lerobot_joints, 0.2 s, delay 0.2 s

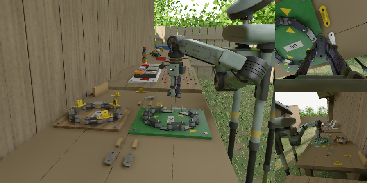R joints -90 106 60 126 59 103 -14, 526 123 103, 1 0 -100, -50 -87 0, 24. Torso joints 576. Base. Camera 705 1310 412, 0 -97 -25, -100 0 0
{"j1.pos": -90.4, "j2.pos": 106.0, "j3.pos": 60.0, "j4.pos": 126.4, "j5.pos": 58.8, "j6.pos": 102.6, "j7.pos": -13.8, "grip.pos": 20, "t1.pos": 575.9, "forward.pos": 0.0, "left.pos": 0.0, "turn_left.pos": 0.0}

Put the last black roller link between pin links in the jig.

{"j1.pos": -97.5, "j2.pos": 107.1, "j3.pos": 64.1, "j4.pos": 126.5, "j5.pos": 60.5, "j6.pos": 99.3, "j7.pos": -13.3, "grip.pos": 12, "t1.pos": 575.2, "forward.pos": -0.1, "left.pos": 0.2, "turn_left.pos": 0.0}
